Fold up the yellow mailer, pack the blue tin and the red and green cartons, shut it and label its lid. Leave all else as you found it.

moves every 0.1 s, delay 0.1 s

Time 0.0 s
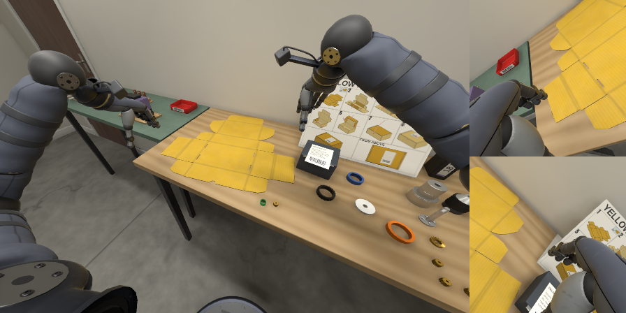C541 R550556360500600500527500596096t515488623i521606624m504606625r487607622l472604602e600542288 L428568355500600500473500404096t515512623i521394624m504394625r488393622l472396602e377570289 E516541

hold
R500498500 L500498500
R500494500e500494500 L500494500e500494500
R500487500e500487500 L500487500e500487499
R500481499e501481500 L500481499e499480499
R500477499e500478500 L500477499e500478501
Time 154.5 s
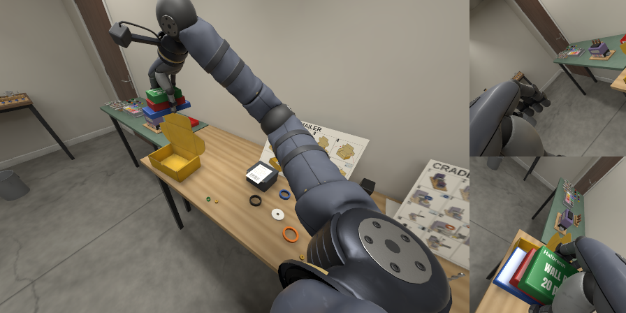C538 R449541366496600504428494569051t515513625i521578625m504579625r488579621l473575609e533547350 L381530288482593533545538419073t515497625i521409626m504410626r488409622l473411609e372550204 E460538

L501500500 B500500561
B500500556
B500500551
R502499500 L502499500 B500500545
B500500538
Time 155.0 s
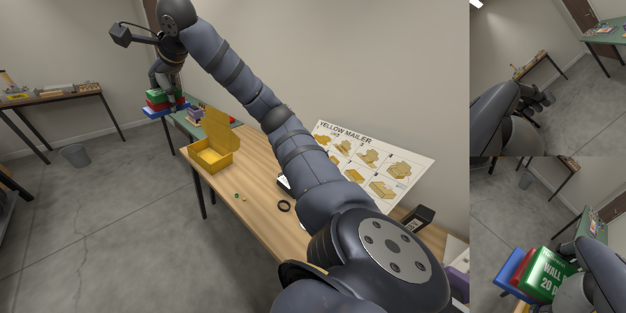C538 R449541366496600504428494569051t515513625i521578625m504579625r488579621l473575609e532547350 L381531289482593533545538419073t515497625i521409626m504410626r488409622l473411609e372550203 E460538

B500500531
B500500524
L501500501 B500500517
R502498500 B500500511
L501500501
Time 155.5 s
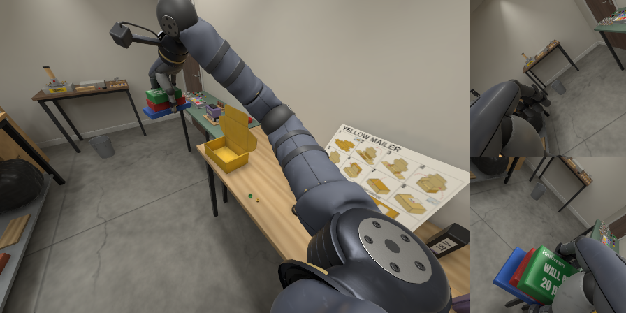C538 R449541366496600504428494569051t515513625i521578625m504579625r488579621l473575609e530548351 L381531289482593533545538419073t515497625i521409626m504410626r488409622l473411609e372550201 E460538

B504500500
R501499500 B510500499
B516500499
L498501502 B521500500
B527500500
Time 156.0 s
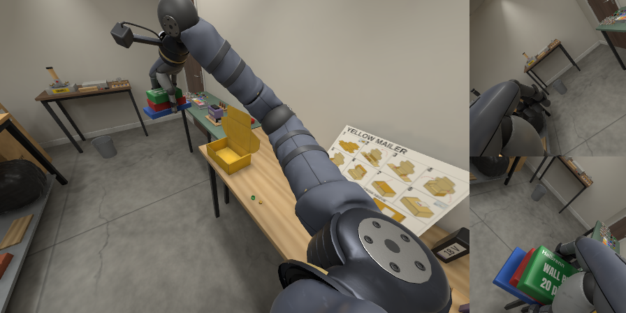C538 R450541366496600504428494569051t515513625i521578625m504579625r488579621l473575609e529548351 L381530289482593533545538419073t515497625i521409626m504410626r488409622l473411609e372550201 E460538

B533500500
B539500500
B544500500
B549500500
B553500500
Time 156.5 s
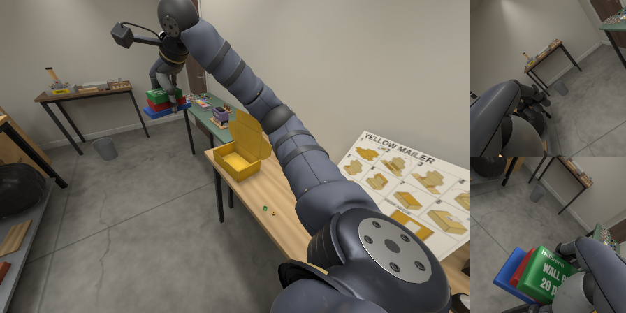C538 R450541366496600504428494569051t515513625i521578625m504579625r488579621l473575609e531548349 L381530289482593533545538419073t515497625i521409626m504410626r488409622l473411609e374550199 E460538

B557500500
B560500500
B564500500
B567500500
B570500500
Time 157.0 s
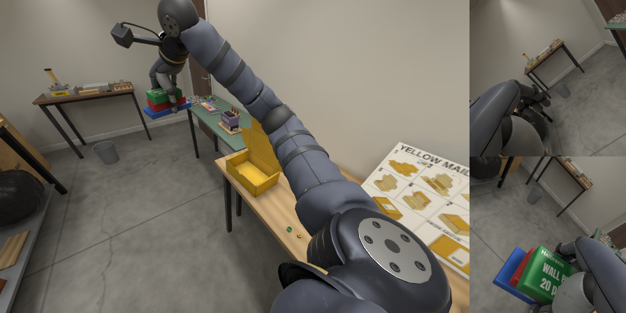C538 R449541366496600504428494569051t515513625i521578625m504579625r488579621l473575609e532548348 L381530289482593533545538419073t515497625i521409626m504410626r488409622l473411609e374550199 E460538

Rt501518497i500490499r499499500 B571500500
B573500500
B573500500
B574500500
B574500500
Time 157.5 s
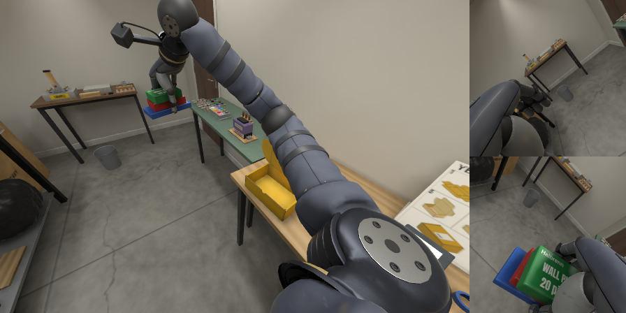C538 R450542366496600504428494569051t515513624i521579626m504579625r487579621l473575609e532548348 L382531289482593533545538419073t515497625i521409626m504410626r488409622l473411609e375550198 E460538

B574500500
B572500500
B571500500
B569500500
B566500500
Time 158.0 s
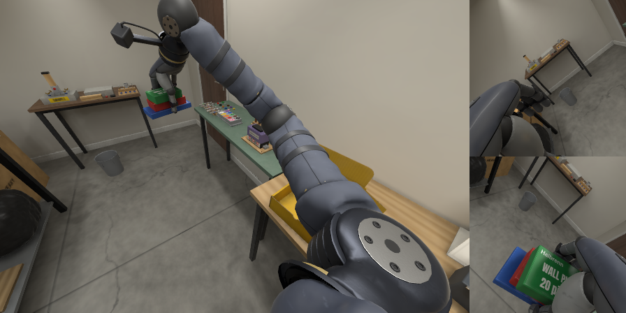C538 R450542366496600504428494569051t515513624i521579626m504579625r487579621l473575609e532548348 L382531289482593533545538419073t515497625i521409626m504410626r488409622l473411609e375550198 E460538

B563500500
B560500500
B556500500
B552500500
B547500500
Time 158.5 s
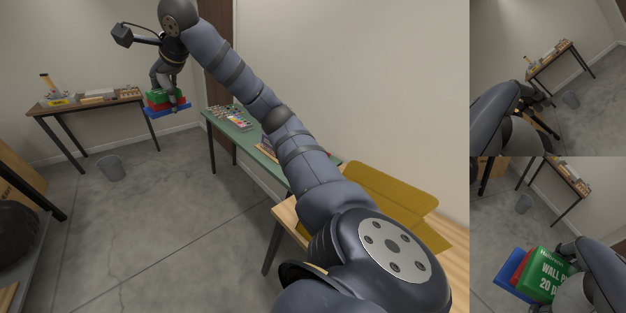C538 R450542366496600504428495569051t515513624i521579626m504579625r487579621l473575609e532548348 L382531289482593533545538419073t515497625i521409626m504410626r488409622l473411609e374550199 E460538

R502497498500500500500 B542500500
B537500500
B532500500
B526500500
B520500500
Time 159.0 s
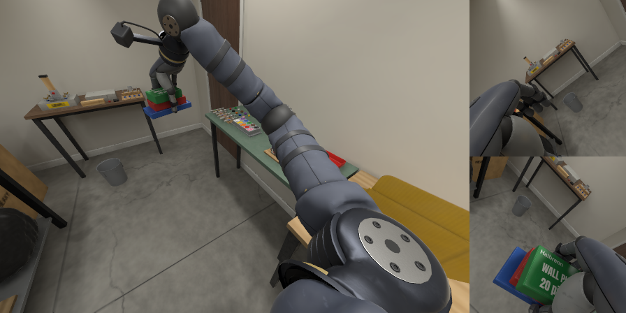C538 R450542366496600503428495569051t515513624i521579626m504579625r487579621l473575609e531547349 L382531289482593533545538419073t515497625i521409626m504410626r488409622l473411609e374550200 E460538

B514500500
B508500500
B503500499
B500500495
R501498498 B499500489
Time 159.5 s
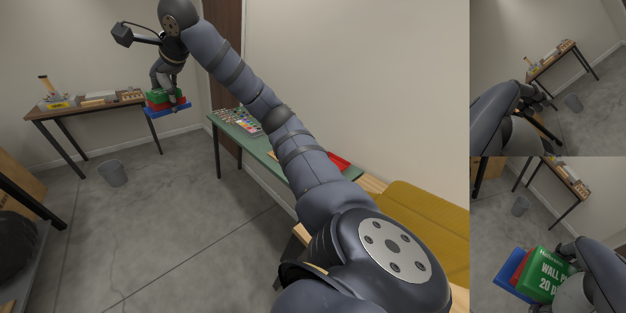C538 R450541366496600504428495569051t515513624i521579626m504579625r487579621l473575609e530547351 L382531289482593533545538419073t515497625i521409626m504410626r488409622l473411609e372550201 E460538

Rt499518498m500494499r501498500 B500500481
B500500474
R502499502 L501500502 B500500468
R502499501 B500500462
B500500455
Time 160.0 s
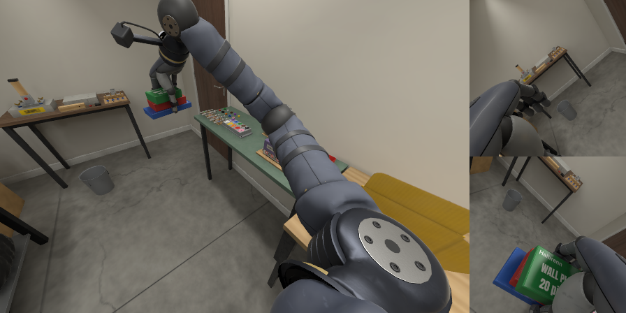C538 R450542366496600504428495569051t515513625i521578626m504579625r488579622l473575609e528547351 L382531289482593533545538419073t515497625i521409626m504410626r488409622l473411609e373550199 E460538

B500500449
B500500444
R502498500 B500500440
L501500501 B500500435
B500500430
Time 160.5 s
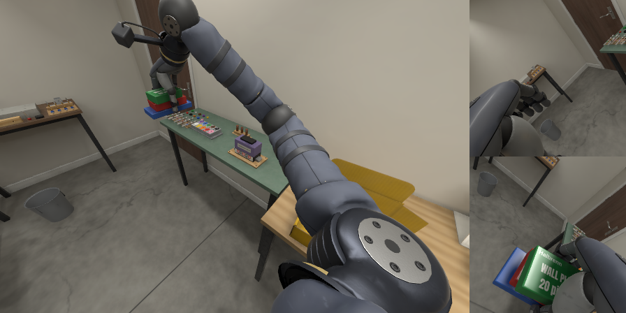C538 R450542366496600504428495569051t515513625i521578626m504579625r488579622l473575609e527548351 L382531289482593533545538419073t515497625i521409626m504410626r488409622l473411609e373550198 E460538

Rt501518498 B500500426
B500500423
B500500420
R501499499 L501499499 B500500417
B500500415
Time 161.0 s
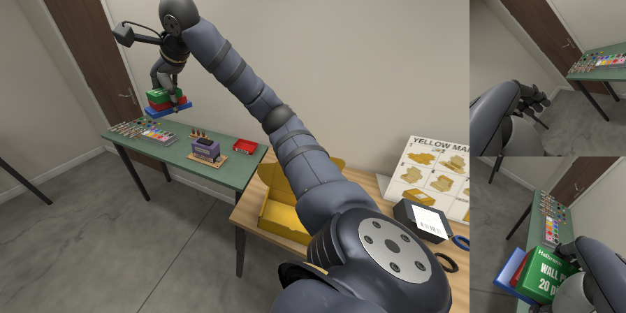C538 R450541366496600504428495569051t515513625i521578626m504579625r488579622l473575609e526548351 L382531290482593533545538419073t515497625i521409626m504410626r488409622l473411609e373550197 E460538

B500500414
B500500413
R501498499 B500500413
B500500413
B500500414
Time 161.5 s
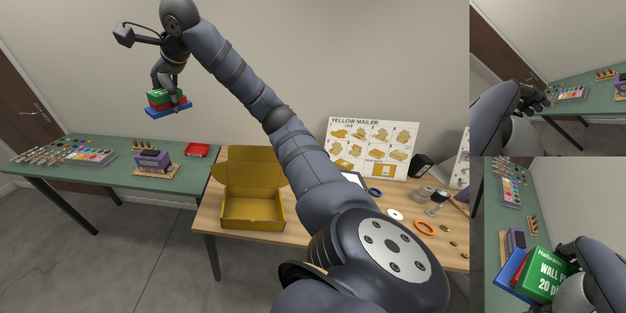C538 R450542366496600504428495569051t515513625i521578626m504579625r488579622l473575609e526548351 L382531290482593533545538419073t515497625i521409626m504410626r488409622l473411609e373550197 E460538

B500500415
B500500417
B500500419
B500500423
Rt502518498 B500500426
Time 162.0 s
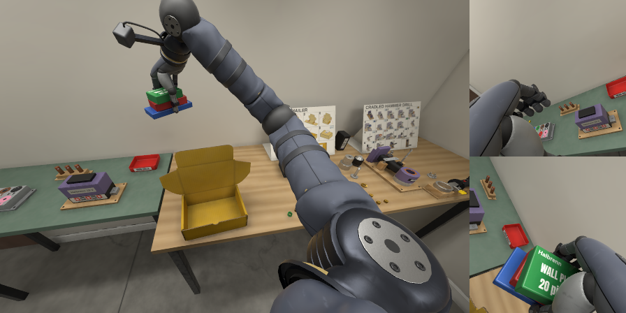C538 R450542366496600504428495569051t515513625i521578626m504579625r488579622l473575609e526548351 L382530290482593533545538419073t515497625i521409626m504410626r488409622l473411609e373549197 E460538

B500500430
B500500435
B500500440
R499498498 B500500445
L500500498 B500500450
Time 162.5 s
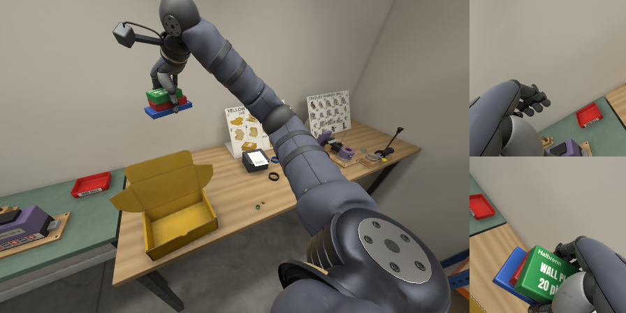C538 R450542366496600504428495569051t516513625i521579626m504579625r488579622l473575609e527548351 L382530290482593533545538419073t515497625i521409626m504410626r488409622l473411609e373549199 E460538

B500500456
B500500462
L499499498 B500500469
Rt500518497 B500500475
R499498499 B500500482
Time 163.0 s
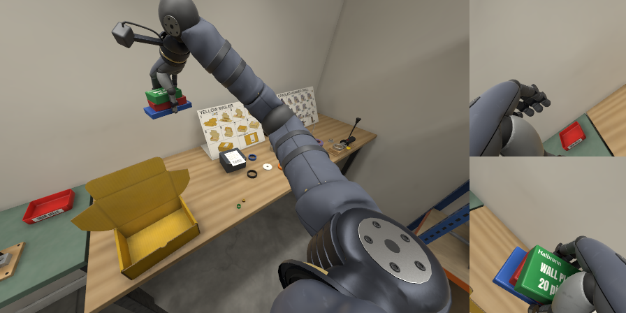C538 R450542366496600504428495569051t516513625i521579626m504579625r488579622l473575609e529548351 L382530289482593533545538419073t515497625i521409626m504410626r488409622l473411609e372550200 E460538

R498498498 L500500498 B500500489
hold
hold
hold
hold
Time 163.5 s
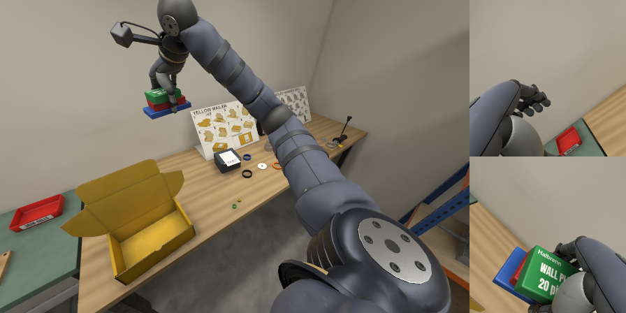C538 R450541366496600504428495569051t516513625i521579626m504579625r488579622l473575609e530548351 L382530289482593533545538419073t515497625i521409626m504410626r488409622l473411609e372550201 E460538

hold
E502501
E518507
E547517
E581528
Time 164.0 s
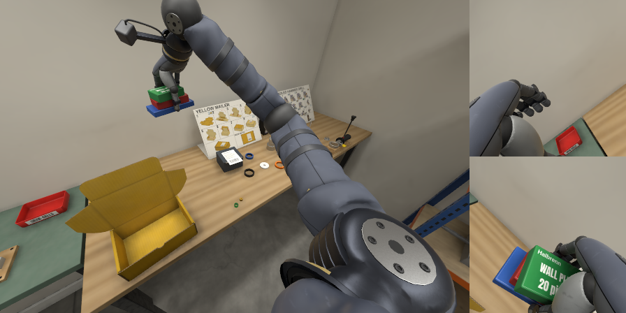C539 R454541368496600504430495571051t516513625i521579626m504579625r488579622l473575609e534547350 L384530293483593534542538417073t515497625i521409626m504410626r488409622l473411609e371549206 E462539

Rt499518498 E608537
E618541
E610539
E584530
hold
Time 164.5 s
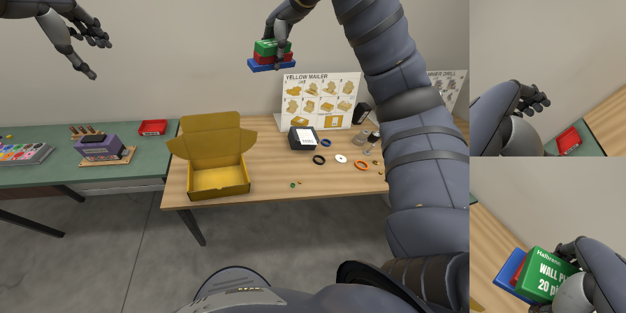C550 R533537374499600505477495597051t515512625i521578626m504579625r488579622l473575609e591543317 L434526347503593538493538408073t515497625i521409626m504410626r488409622l473411609e378546278 E493550

hold
hold
hold
hold
hold
hold
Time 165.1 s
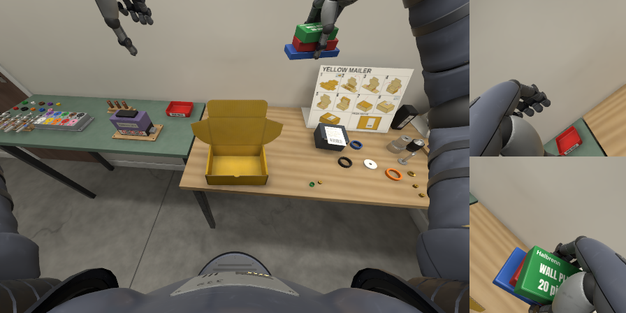C552 R550537369499600505489495599051t515512625i521578626m504579625r488579622l473575609e601543306 L448526354508593537482538409073t515497625i521409626m504410626r488409622l473411609e384545293 E500552

R488508492499501500500
R476519484499502500500e501505500
R468526479499503500500e499504501
R467527477498504500500e500500500
R467528477498503500500e496497502
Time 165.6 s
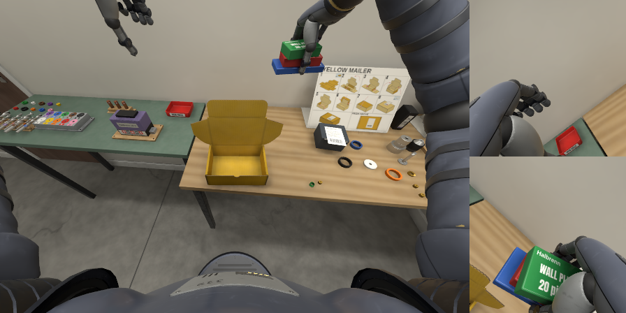C552 R540545363499600504493496600051t515512625i521578626m504579625r488579622l473575609e601544306 L448526354508593537482538409073t515497625i521409626m504410626r488409622l473411609e384545293 E500552

R469527479498503500500e494500504
R471527482498503500500e492499505
R473527485e492500505
R475528487499502500500e491505506
R476529488e487510508
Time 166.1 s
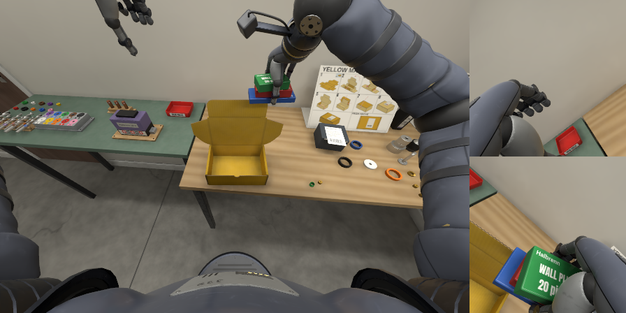C552 R524561353500600502497498600051t515512625i521578626m504579625r488579622l473575609e598544308 L448526354508593537482538409073t515497625i521409626m504410626r488409622l473411609e384545293 E500552

R477531490499501500500e487514508
R478531492499501500500e486515508
R479534494t501518497e488515507
R480535495
R480540496
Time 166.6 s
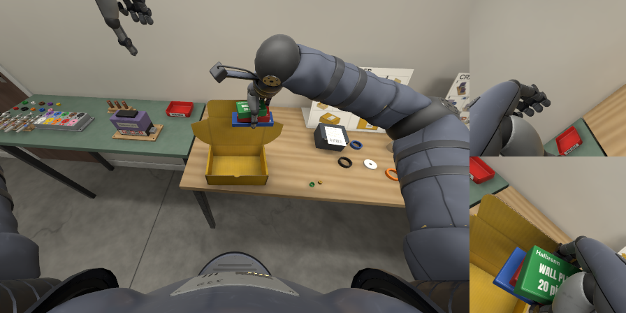C552 R512579348500600500499500600051t515512625i521578626m504579625r488579622l473575609e591551312 L448526354508593537482538409073t515497625i521409626m504410626r488409622l473411609e385545293 E500552

R480542498
R482541499
R486538498
R491538498
R495540499e496518498
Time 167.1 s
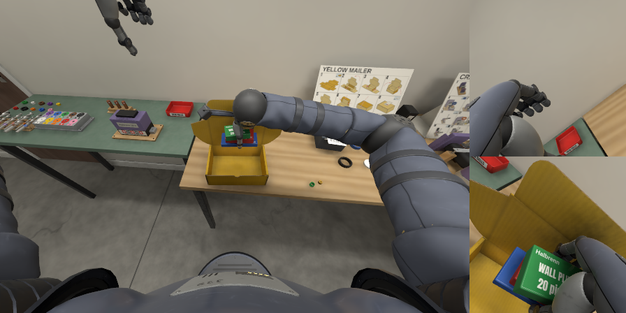C552 R503600347500600500499500600051t515513624i521578626m504579625r488579622l473575609e584563314 L448526354508593537482538409073t515497625i521409626m504410626r488409622l473411609e385545293 E500552

R498543499
R500544500
R500543500e500528492
R500541499
R500539499
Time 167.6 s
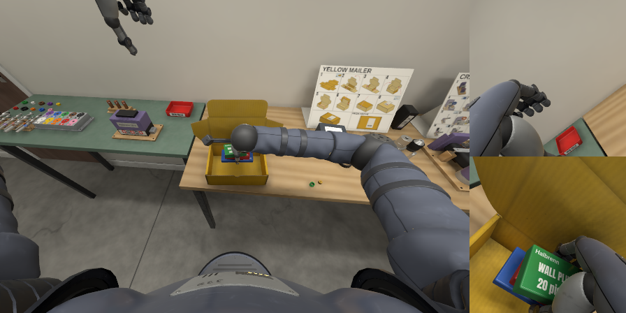C552 R502624347500600500499500600051t515513624i521578626m504579625r488579622l473575609e583575312 L448526354508593537482538409073t515497625i521409626m504410626r488409622l473411609e385545293 E500552

R501538499
R500534499
R500528499e498511496
R500514500
R500503500
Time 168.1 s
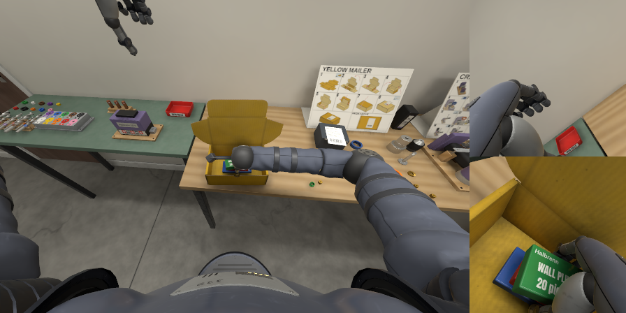C552 R502642347500600500499500600051t515513624i521578626m504579625r488579622l473575609e582585308 L448526354508593537482538409073t515497625i521409626m504410626r488409622l473411609e385545293 E500552

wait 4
R501498500
hold
hold
hold
R500500500t501509499i500495499m500497499r500499500
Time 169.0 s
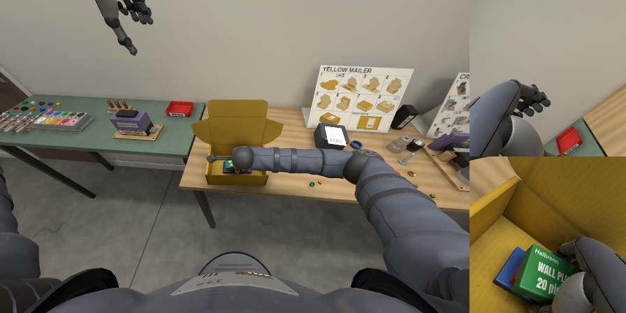C552 R503642348500600500499500600051t515513624i521578626m504579625r488579622l473575609e583585308 L448525354508593537482538409073t515497625i521409626m504410626r488409622l473411609e385545293 E500552

Rt501500500i500499500m500499500r500499500
Rt500499500i500502500m500502500r500502500l500502500
Rt500498500i500503500m500503500r500503500l500503500
Rt499497500i500504500m500504500r500505500l500505500
Rt499493500i500508500m500508500r500508500l500511500
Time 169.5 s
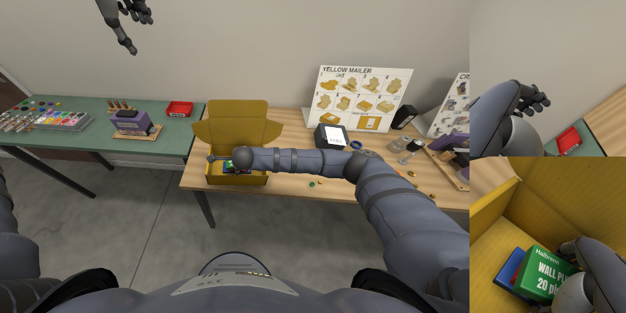C552 R502642348500600500499500600057t516510624i521582625m504582625r488582622l473578609e583585308 L448525354508593537482538409073t515497625i521409626m504410626r488409622l473411609e385545293 E500552

Rt499486500i500515500m500515500r500515500l500517498
Rt500487500i500514500m500515500r500514500l500516497
Ri500510500r500511500
Rl499506497
hold
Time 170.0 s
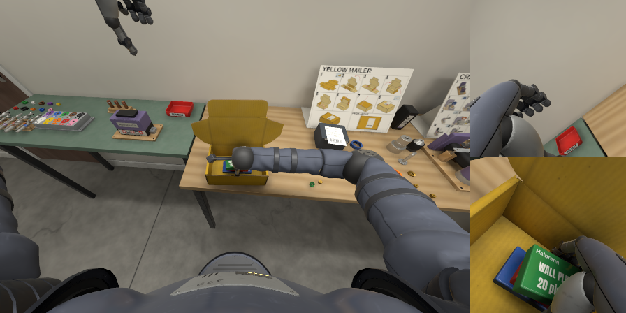C552 R502642348500600500499500600088t515495624i521598626m504597625r487598622l473596606e583585308 L448525354508593537482538409073t515497625i521409626m504410626r488409622l473411609e385545293 E500552

Rm500502500
R500490499l500501500
R500472498m501502500
R500454498
R501442498m500499500e502472510
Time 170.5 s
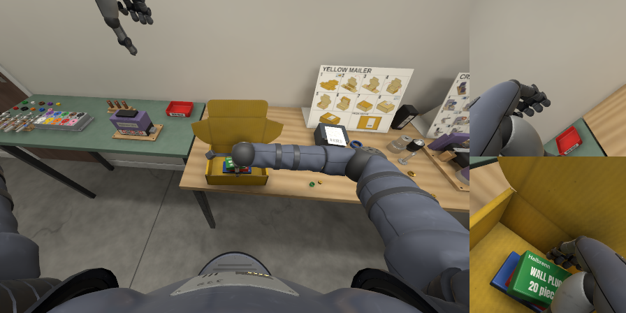C552 R502635347500600500499500600089t515495624i521599626m504599625r487599622l472599605e583583309 L448525354508593537482538409073t515497625i521409626m504410626r488409622l473411609e385545293 E500552

R501443499m500499500e502470510 L498510496502499497500t500498500i500501500m500501500r500501500l499497499
R502452501501500500500e501475507 L494528492504496491500t500492500i500504500m500502499
R505462499503499500500t500503501r500498500l500499501e505481503 L490546488506494485500t500498500i500501500m500501500r500503500l499499500
R511465495507499500500t500510502i499496501m500498500 L487556485509493481500t501488500i500506500m500504500
R521465489513498501500t500504500i500496500m500495500r500496500l500497502 L488561483509493480500t500499500i500503500r500503500l500502500
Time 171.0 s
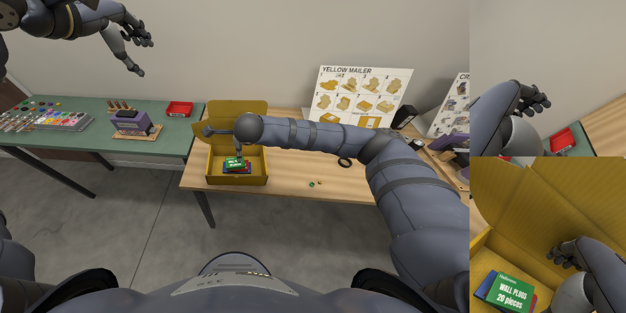C552 R504609347500600504499496600088t515496625i521599626m504599625r487598622l472598605e585571312 L446539351519588544494546411066t515493625i521412626m504411625r488411622l473410609e377554284 E500552

R531462484518497501500r500496500l500498501 L490561482509493480500t500494500i500503500m500502500r500503500e469513424
R536461483520496501500i500499499m500495500r500496500l500497501 L491558486509493481500t500502500i500502500m500502500l500501500e478496431
R534464486520496501500t500501499i500498499m500496500r500496500l500497501 L490554493508494483500t500496500i500502500r500503500l500502500
R530467490519496501500t500503500i500497500m500495500r500496500l500496502 L488552500506495484500t500501500i500501500m500501500r500501500
R525469502518497501500t500504500i500495500m500495500r500496500l499497501 L488551498506495485500t500499500i500501500m500501500r500504500l500504500
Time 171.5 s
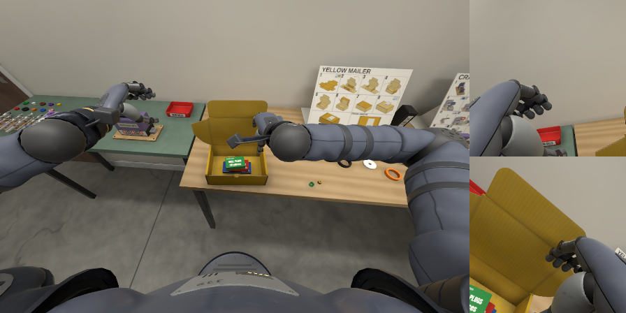C552 R520589341496593537493463593077t515500625i521593625m504592625r488593622l473591608e602564305 L440569346539569561522558421057t515487625i521416626m504415625r488415622l473413609e363560250 E500552

R522470514517497501500t500505500i500495500r500496500 L491549491506494486500t500490499i500506500m500504500r500503500
R520471521516497501500i500496500m500496500r500496500l500498500e526491477 L494546484506494486500t500499500i500503500m500505500r500504500l500502500
R521473519515497501500t500504500i500496500e526493475 L497538481506495487500t500495500i500503500m500502500r500502500
R522476516514498501500i500498500m500499500r500498500l500499500e523494475 L500529480506496489500t500505500i500499500m500502500
R516485509509499501500t500510500i500494500m500497500 L501516486504498493500
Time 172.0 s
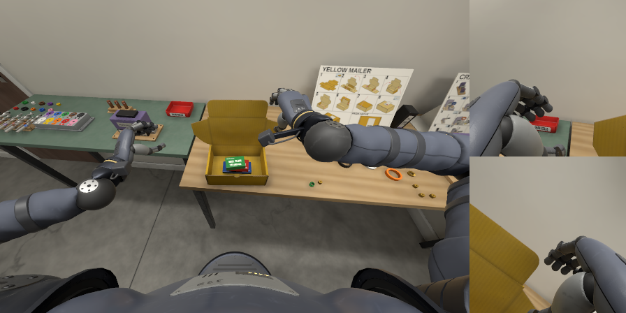C552 R533572350491576564489435576064t515507625i521586625m504586625r488587622l473588609e620558290 L437593338548549573545557431049t515483625i521420626m504419625r488419622l473417609e363563242 E500552

Rt500501500i500499500m500499500 L500506494
Rm499500500 L499501500
Rm500501500
Rm500501500
R500500500
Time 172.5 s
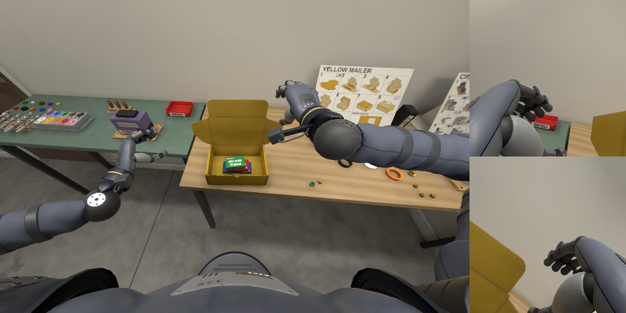C552 R534570351491574566490433574062t515508625i521585625m504585625r488586622l472588609e622558287 L437594337549547573547557432052t515487624i521419626m504420625r488419622l473417609e363564241 E500552

hold
L501498500
hold
hold
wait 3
Le501508494
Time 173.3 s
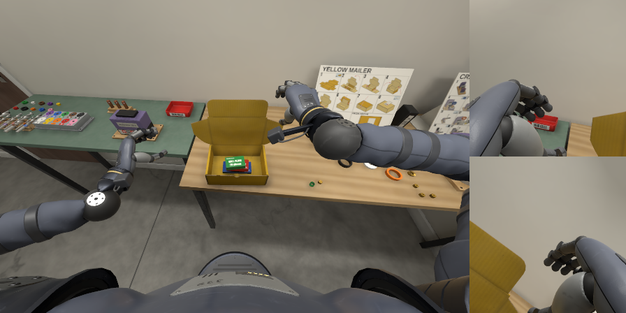C552 R534570351491575566490433574062t515508625i521585625m504585625r488586622l472588609e622558288 L438594337549547573547557432052t515487624i521419626m504420625r488419622l473417609e363564242 E500552

Le502514490
Le503517488
Le505521486
Le507527482
Le511533479
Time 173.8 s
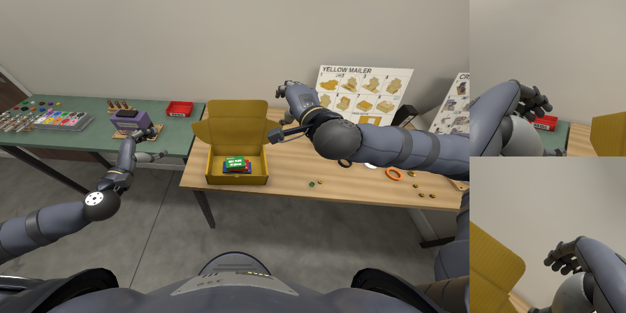C552 R534570351491574566490433574062t515508625i521585625m504585625r488586622l472588609e622558288 L438594337549547573547557432052t515487624i521419626m504420625r488419622l473417609e364571237 E500552

Le514537477
Le518539477
Le521539479
L500500500e524538481
Le525536483
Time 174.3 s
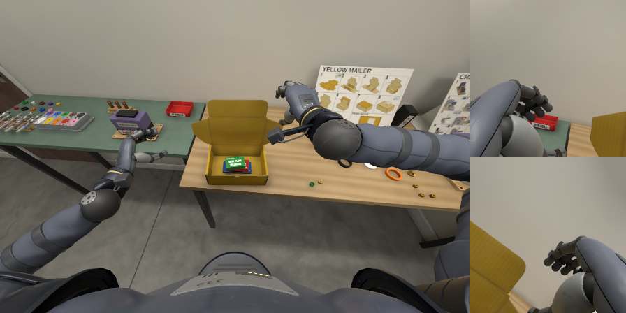C552 R534570351491575566490433574062t515508625i521585625m504585625r488586622l472588609e622558288 L438594337549547573547557432052t515487624i521419626m504420625r488419622l473417609e372590225 E500552

Le526533486
Le527530488
Le528528490
Le529526491
Le529525493
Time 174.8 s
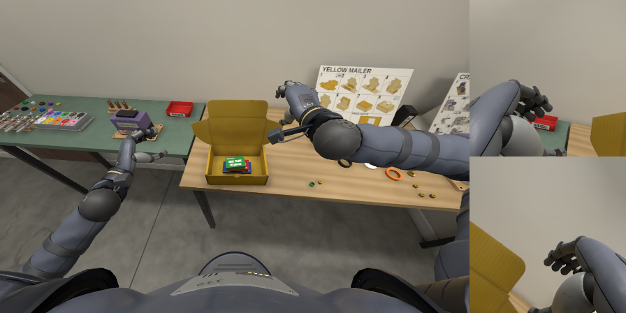C552 R534570351491574566490433574062t515508625i521585625m504585625r488586622l472588609e622558288 L438594337549547573547557432052t515487624i521419626m504420625r488419622l473417609e386607218 E500552

Le529523495
Le530522496
Le532521498
Le533520499
Le527515500
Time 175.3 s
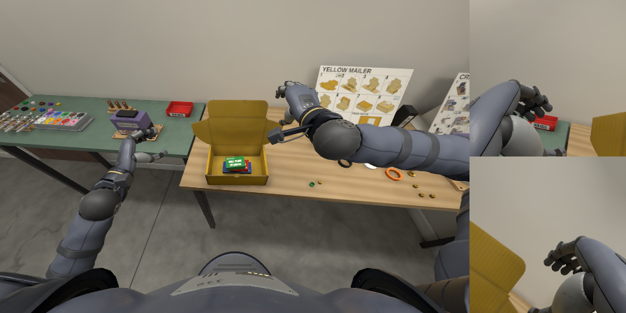C552 R534570351491575566490433574062t515508625i521585625m504585625r488586622l472588609e622558288 L438594337549547573547557432052t515487624i521419626m504420625r488419622l473417609e402619216 E500552

hold
hold
hold
L501500505498503497500t500499500i500501500l500501500
L503500512495507494500r500501500l500502500
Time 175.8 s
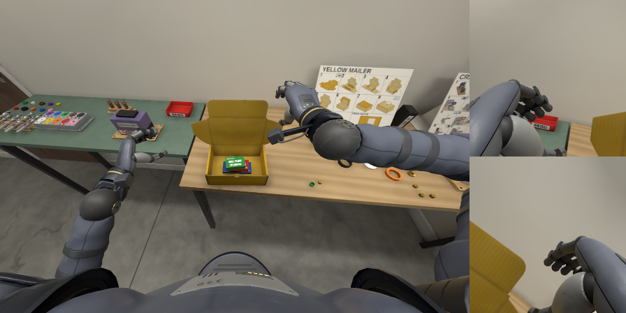C552 R534570351491574566490433574062t515508625i521585625m504585625r488586622l472588609e622558288 L438594337550547573547557432052t515487624i521419626m504420625r488419622l473417609e408623216 E500552

R499500500 L504500518493511492500t500495500i500503500m500502500
R496499499t500501500r500499500l500499500 L505500522493514490500t500498500i500502500r500502500l500502500
R491497497499500500500 L505500524492515489500t500495500i500503500l500501500
R486494495498500500500t500502500i500498500m500498500r500497500l500498500 L505499524491515489500t500501500i500501500r500502500l500501500
R479491491497501500500t500505500i500497500r500498500 L506499523491515489500t499500500m500501500l500501500
